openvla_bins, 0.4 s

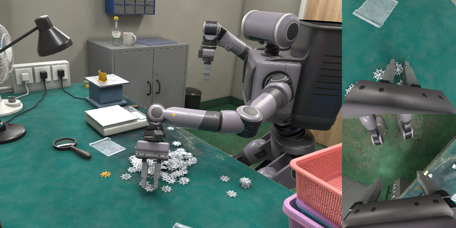R 164 -183 1396, -6 93 37, -13 36 -92, 94. L -61 205 874, -8 97 -23, -100 -8 1, 24. Camera 1300, 5 -93 -37

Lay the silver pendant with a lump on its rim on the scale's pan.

128 128 128 128 128 128 255 128 123 126 128 128 128 0
